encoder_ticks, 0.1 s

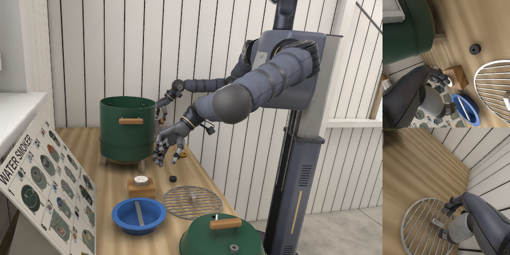R joints -1 56 -9 100 54 -51 2, 492 -405 812, 0 1 -100, 98 20 0, 34, tips 15 22 124, 23 72 125, 6 72 125, -10 40 66, -21 39 60. L joints 68 41 -104 124 19 -96 30, 449 214 864, 23 77 -60, -75 54 40, 44, tips 15 -17 124, 24 -76 125, 7 -76 125, -10 -40 66, -22 -39 60. Torso joints 717. Base. Camera 474 1062 1251, -11 -95 -30, -99 9 8
2041,2685,1947,3188,2660,1471,2076,34,15,22,124,23,72,125,6,72,125,-10,40,66,-21,39,60,2822,2511,861,3455,2269,957,2387,44,15,-17,124,24,-76,125,7,-76,125,-10,-40,66,-22,-39,60,717,0,0,2048

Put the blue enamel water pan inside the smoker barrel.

2041,2685,1947,3188,2660,1471,2076,35,15,22,124,23,72,125,6,72,125,-10,40,66,-21,39,59,2784,2609,932,3437,2271,1054,2479,44,16,-18,124,24,-77,125,7,-76,125,-10,-40,66,-21,-39,60,717,0,0,2048
